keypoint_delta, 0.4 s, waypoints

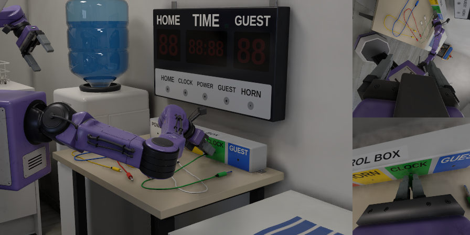R 112 461 1576, 61 64 47, 61 0 -79, 13. L -486 153 1711, 58 71 -40, 60 -70 -38, 94. Camera 1305, 0 21 98, 100 0 0

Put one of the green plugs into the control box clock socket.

R513504511513492493497492513 L504502504499500499499499499
